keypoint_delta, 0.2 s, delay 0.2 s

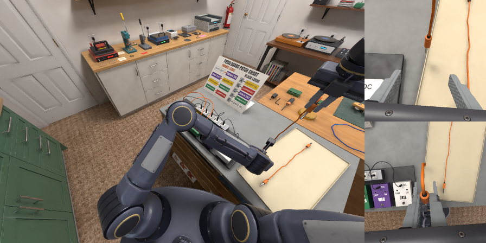R 414 262 283, 13 99 10, 65 -1 -76, 13. L 385 580 266, 55 71 43, 61 0 -79, 75. Base. Camera 688, 0 77 64, 100 0 0

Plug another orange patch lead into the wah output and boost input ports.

R492500499504500487488500506 L500501501500499499501499499 B500500500
